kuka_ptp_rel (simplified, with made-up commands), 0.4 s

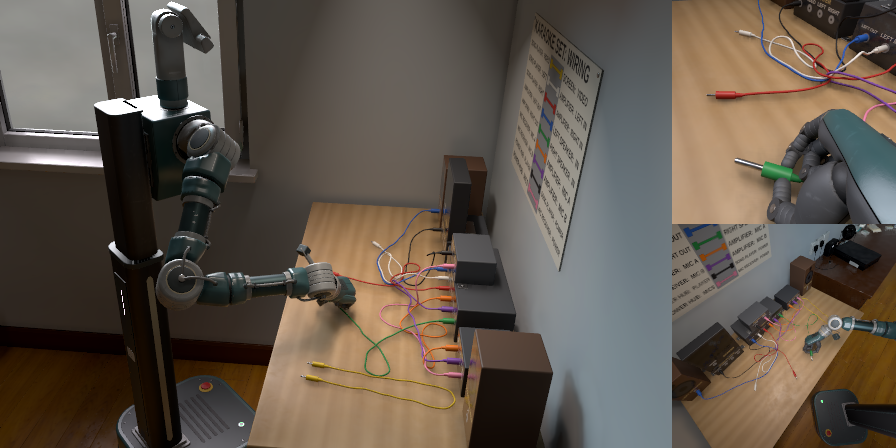R joints -47 28 41 113 86 -57 -19, 264 -368 795, 6 49 -87, 99 -10 1, 2, tips 17 34 106, 18 58 108, 6 44 68, -10 40 61, -21 40 55. Torso joints 709. Base. Camera -663 -1443 1767, 58 67 -46, 76 -65 2

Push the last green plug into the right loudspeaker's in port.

PTP_REL {A1 -2.71, A2 -6.84, A3 14.28, A4 6.41, A5 -5.60, A6 -1.44, A7 17.15}
GRIP(0.0)
SET_middle({middle_x 0.1, middle_y 0.1, middle_z -4.3})
SET_ring({ring_x 0.2, ring_y 0.8, ring_z -3.2})
SET_little({little_x -0.7, little_y 0.8, little_z -2.3})
SET_torso({t1 -0.9})
